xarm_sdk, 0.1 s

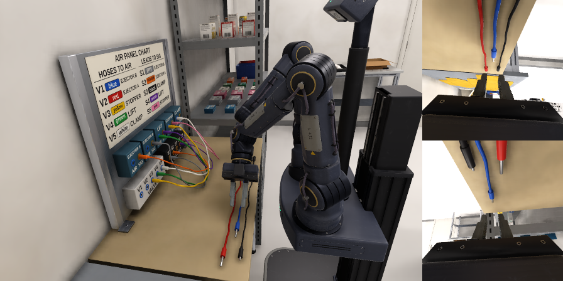R 319 -254 934, -2 -71 -71, 100 -2 0, 23. L 312 253 936, 2 71 -71, -100 2 0, 23. Base. Camera 212 873 1441, 24 -88 -42, -97 -23 -7
right.set_servo_cartesian([318.6, -253.7, 934.1, -179.6, 44.9, 88.9])
right.set_gripper_position(180)
left.set_servo_cartesian([312.2, 253.3, 935.7, -179.7, 45.1, -91.1])
left.set_gripper_position(181)
base.move(0.0, 0.0, 0.0)

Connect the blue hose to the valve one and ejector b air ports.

right.set_servo_cartesian([317.2, -258.6, 921.1, -179.6, 44.9, 89.1])
left.set_servo_cartesian([313.4, 257.3, 922.7, -179.8, 45.1, -90.2])
base.move(-0.1, 0.0, 0.0)
